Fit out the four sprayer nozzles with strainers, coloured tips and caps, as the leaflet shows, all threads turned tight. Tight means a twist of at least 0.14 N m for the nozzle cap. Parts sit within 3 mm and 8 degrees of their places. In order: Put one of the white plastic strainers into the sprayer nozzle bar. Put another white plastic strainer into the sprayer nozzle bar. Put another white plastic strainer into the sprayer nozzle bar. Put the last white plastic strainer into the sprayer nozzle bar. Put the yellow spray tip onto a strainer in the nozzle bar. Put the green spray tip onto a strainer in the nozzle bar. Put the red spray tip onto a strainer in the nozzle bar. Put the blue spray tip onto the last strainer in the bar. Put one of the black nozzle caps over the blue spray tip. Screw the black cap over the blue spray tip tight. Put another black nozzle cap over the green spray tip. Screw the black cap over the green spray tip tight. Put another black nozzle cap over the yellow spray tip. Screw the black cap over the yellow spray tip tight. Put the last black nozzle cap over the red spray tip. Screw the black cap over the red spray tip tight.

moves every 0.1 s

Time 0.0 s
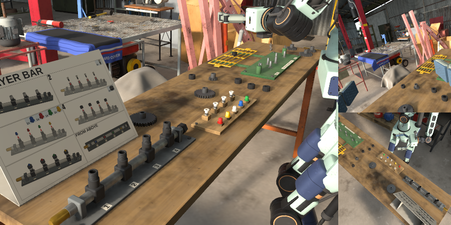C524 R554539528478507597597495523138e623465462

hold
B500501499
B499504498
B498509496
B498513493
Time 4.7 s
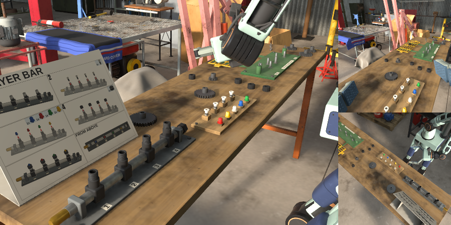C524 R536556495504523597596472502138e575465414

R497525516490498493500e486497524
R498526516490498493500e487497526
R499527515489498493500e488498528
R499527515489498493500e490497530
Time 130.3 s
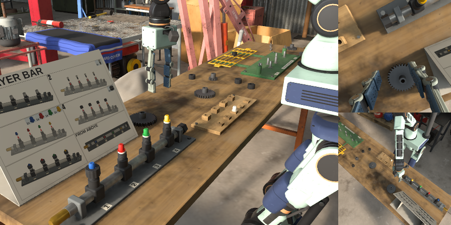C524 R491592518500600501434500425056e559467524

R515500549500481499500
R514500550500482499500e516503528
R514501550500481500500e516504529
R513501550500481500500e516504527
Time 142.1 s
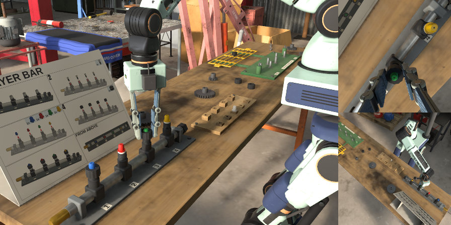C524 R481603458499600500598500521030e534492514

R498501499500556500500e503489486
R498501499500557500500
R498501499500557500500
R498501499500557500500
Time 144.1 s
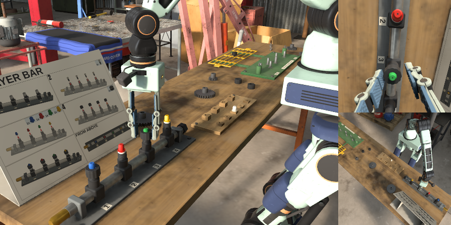C524 R481604458500600501402499521044e544478482

R501499500500469500500
R500499500500456500500
R500500499500449500500e494503519
R500500500500446500500
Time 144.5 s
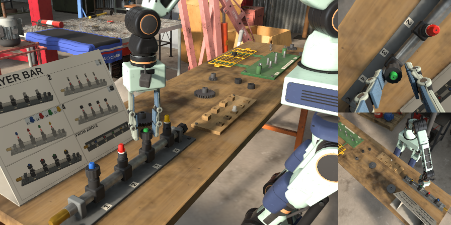C524 R481603458500600501411500454044e542478488

R500500501500446500500
R501500500500445500500
R501500500500444500500
R500500500500445500500
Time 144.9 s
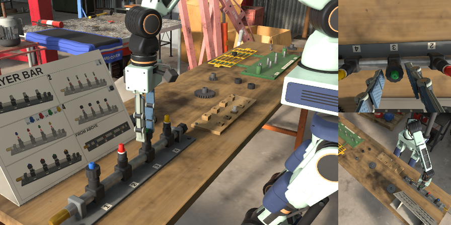C524 R481603458499600501475501403044e540480495

R500500499500446499500
R500501499500445499500e493511520
R500500500500445500500
R500500501500445500500
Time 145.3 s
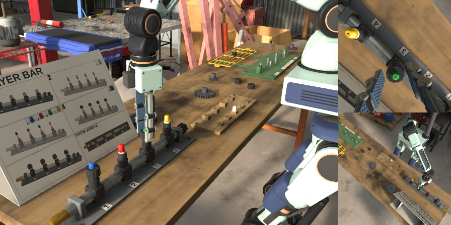C524 R481603458499600501554501416044e537484503

R500500500499445500500
R500501500500445500500
R500500500500444500500
R501500499500444500500e494514517
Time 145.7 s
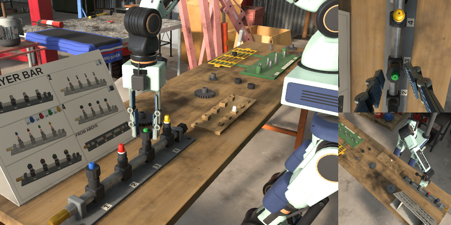C524 R481603458499600501599501484044e535488510

R500500500500446500500
R500500501500445500500
R500500500500446500500
R500500499500445500500
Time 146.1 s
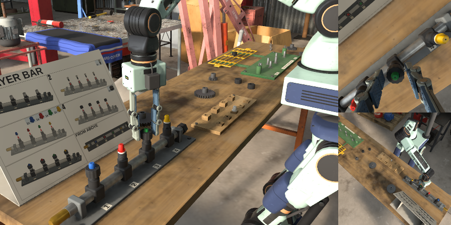C524 R481603458500600501579500562044e533494516

R500501500500445500500e496515513
R500500500499444500500
R500500500499445500500
R500500500500445500500
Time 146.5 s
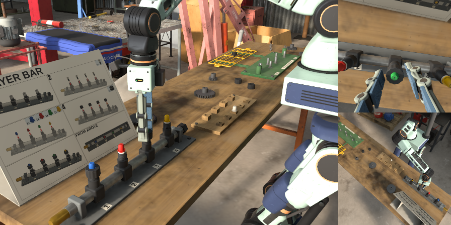C524 R481603458500600500506500600044e532500521

R500501500500446501500e497513509
R500500500500452501500
R500500500500461500500
R500500500500478500500
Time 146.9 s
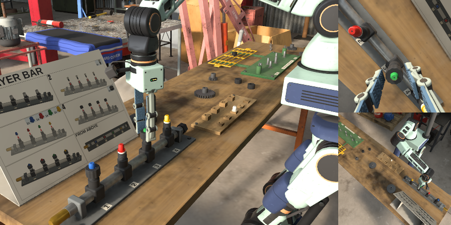C524 R481603458499600501444499583044e531504524

R500500500500493500500
hold
hold
R500501500500500500476
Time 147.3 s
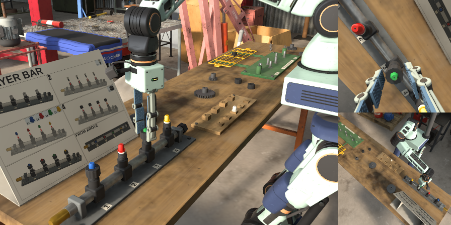C524 R481603458499600501442499582044e531505524

R500502500500503500500
R501501500500516500500
R500500500500532500500e501495498
R500500501500544500500
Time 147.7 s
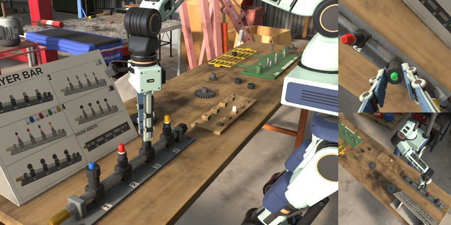C524 R481604458499600500472499596031e531503523

R500500500500551500500
R500500500500555499500
R500500500500555499500e503489491
R500500500500555500500
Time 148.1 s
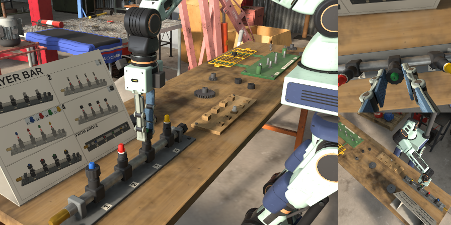C524 R481604458499600500551500586031e532498520

R500500499500555500500
R500500499500555500500e503489489
R499500499500554500500
R499500499500554499500
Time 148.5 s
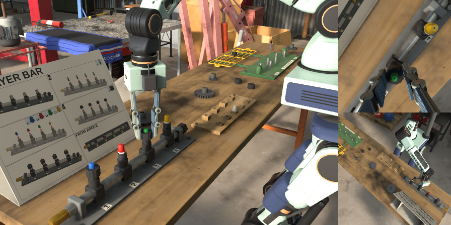C524 R481604458499600500598501521031e534493515

R499500499500556500500
R498500499500556500500
R498500499500556500500e503491486
R498500499500555500500
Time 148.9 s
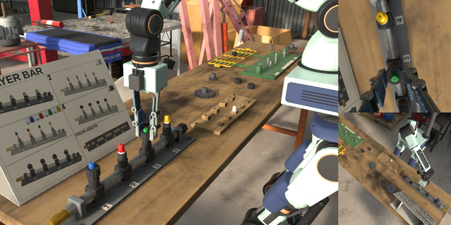C524 R482604458499600501580501441031e536487508

R498500499500556500500
R497500499500555500500
R497500500500554500500
R497500500500554500500
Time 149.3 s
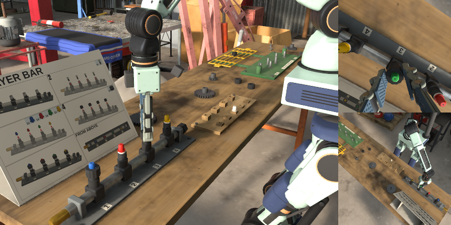C524 R482604458500600501510501401031e538483501

R497500500500555501500e504493486
R497500500500555501500
R497500501500555501500
R497500501500555501500
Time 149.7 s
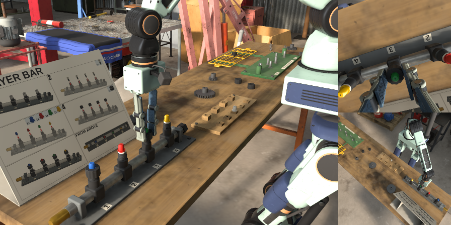C524 R482604457500600501441501419031e540480494

R497500501501555501500
R497500502501556501500
R497500502501554501500
R497500502501548500500e505498486
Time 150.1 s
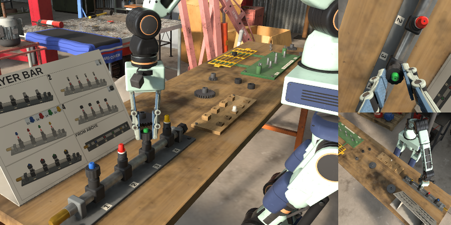C524 R482604457500600500400500497031e543478486

R497500502501539500512
R498500502501523500500
hold
hold
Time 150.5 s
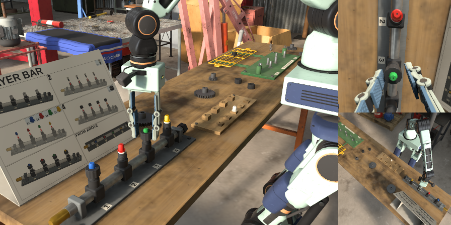C524 R481604458500600501403500526043e543478483

R500500500500497500500
R500501500500484500500
R500501500500468500500
R500500500500456500500
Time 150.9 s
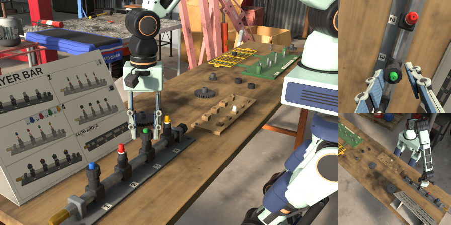C524 R481604457500600501400500493043e543478484

R500500500500448500500
R501500500500445500500e494504520
R501500500500445500500
R500500500500446500500
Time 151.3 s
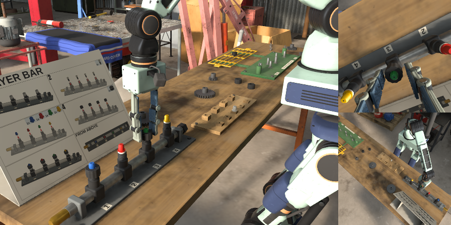C524 R481604458499600501438500422043e541479492

R500500500500445500500
R500500500500445500500
R500500500500445500500
R500500500500445500500e493510520
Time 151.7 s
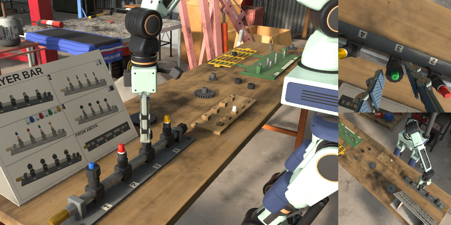C524 R481604458499600501517501401043e539482499

R500500500500445499500
R500500500500446499500
R500500499500445500500
R501500500500445500500
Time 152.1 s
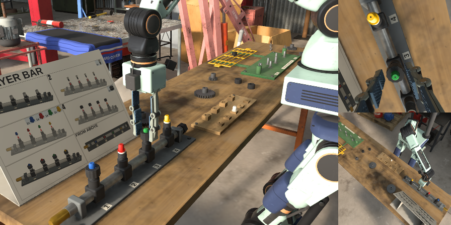C524 R481604458499600501584501446043e536487507

R501501500500446500500
R500500500500446500500e495513517
R500500500499445500500
R499500501499445500500
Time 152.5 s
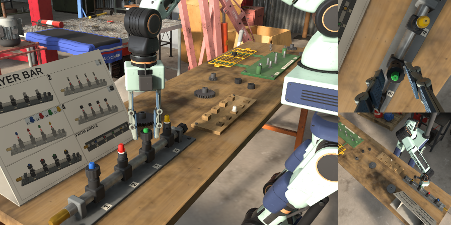C524 R481604458499600500597500525043e534492514

R500500500500444500500
R500500499500445500500
R500500500500444501500e496514512
R500501500500445501500
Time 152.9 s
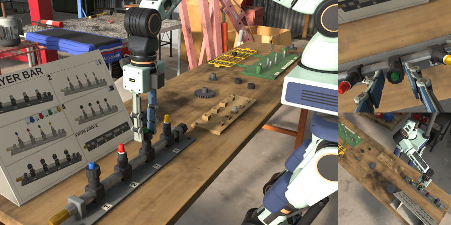C524 R481604458499600500546500589043e532497519

R500501500500445500500
R500500500500445500500
R500500500500447500500e497514509
R501500500500452500500
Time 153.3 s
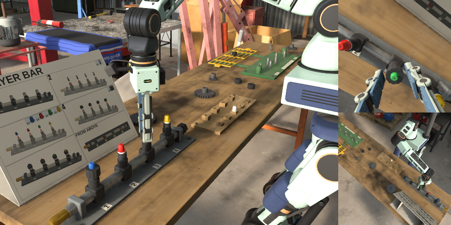C524 R481604458500600501467499594043e531503523

R500500500500461500500
R500500500500478500500
R500500500500493500500
hold
